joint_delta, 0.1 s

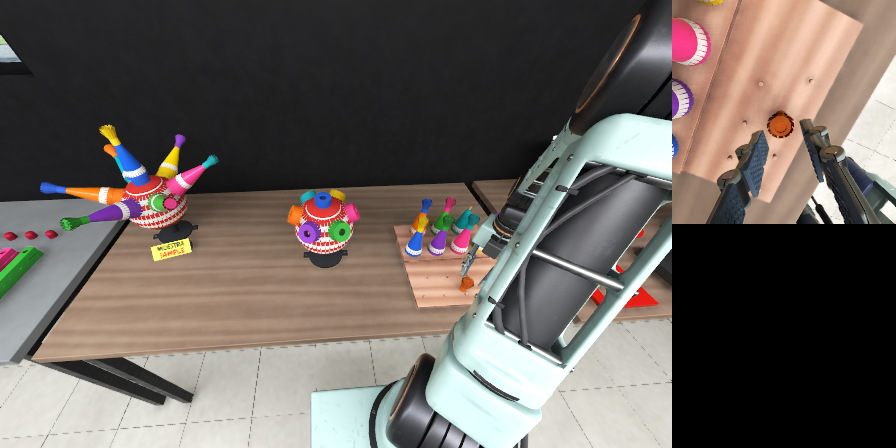R joints 40 24 -1 117 1 38 9, 351 -280 79, 0 0 -100, -77 -63 0, 40. Torso joints 342. Base. Camera 1 129 661, 70 -5 -71, -7 -100 0

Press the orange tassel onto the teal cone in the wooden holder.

R497516500501501484502500 B500500500
